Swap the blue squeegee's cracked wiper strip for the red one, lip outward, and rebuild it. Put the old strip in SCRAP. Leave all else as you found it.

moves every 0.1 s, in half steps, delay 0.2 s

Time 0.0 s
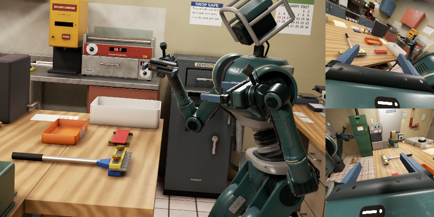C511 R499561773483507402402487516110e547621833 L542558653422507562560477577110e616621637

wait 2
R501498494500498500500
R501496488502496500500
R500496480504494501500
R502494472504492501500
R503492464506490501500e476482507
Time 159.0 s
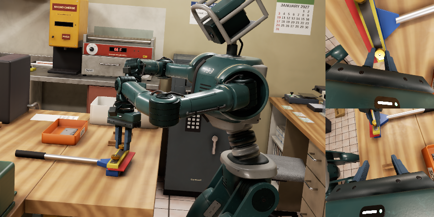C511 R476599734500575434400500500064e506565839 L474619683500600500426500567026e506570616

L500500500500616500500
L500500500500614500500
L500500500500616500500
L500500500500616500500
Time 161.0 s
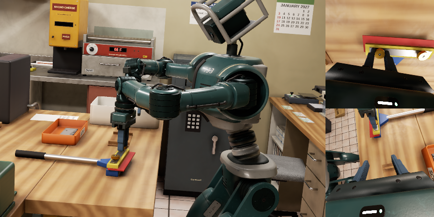C511 R476599734500575434400500500064e506565839 L474619683500600500463500407026e505565615

hold
L500500500500500500500
L500500500500500500511
hold
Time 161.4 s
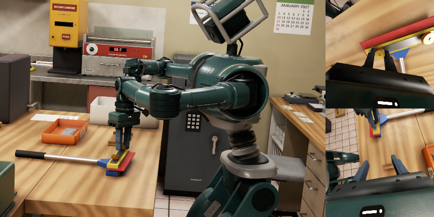C511 R476599734500575434400500500064e506565839 L474619683500600500437500422026e505565615

hold
hold
L500500500500492500500
L500500500500452500500
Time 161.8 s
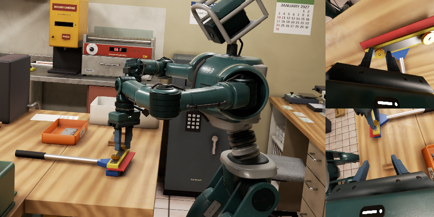C511 R476599734500575434400500500064e506565839 L474619683500600500437500423037e505565615

L500500500500408500500
L500500500500390500500
L500500500500386500500
L500500500500384500500
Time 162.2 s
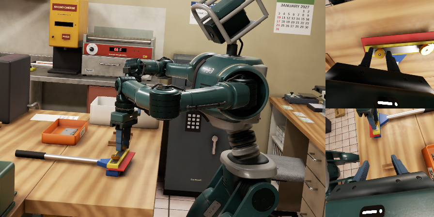C511 R476599734500575434400500500064e506565839 L474619683500600500468500405037e505565615

L500500500500384500500e500496498
L500500500500386500500
L500498500500384500500
L500500500500384500500
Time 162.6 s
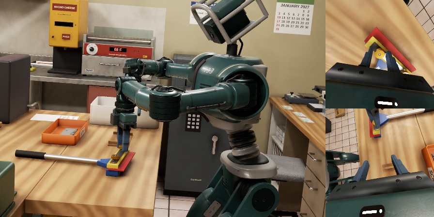C511 R476599734500575434400500500064e506565839 L474619683500600500552500414037e505565615

L500500500500386500500
L500500500500384500500
L500500500500384500500
L500500500500386500500
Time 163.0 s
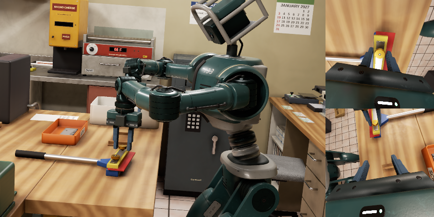C511 R476599734500575434400500500064e506565839 L474619683500600500599500485037e505566615

L500500500500384500500
L500500500500386500500
L500500500500384500500e500498500
L500500500500384500500
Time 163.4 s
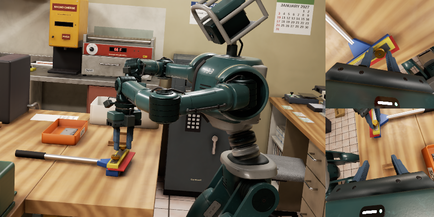C511 R476599734500575434400500500064e506565839 L474619683500600500576500565037e506568615

L500500500500386500500
L500500500500384500500
L500500500498384500500
L500500500498384500500
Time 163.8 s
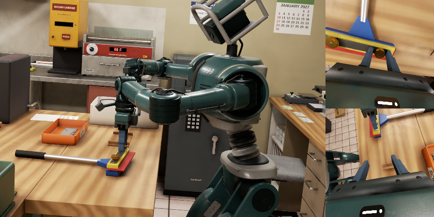C511 R476599734500575434400500500064e506565839 L474619683500600501498499600037e506568615

L500500500500384500500
L500500500500384500500
L500500500500392500482
L500500500500434500500
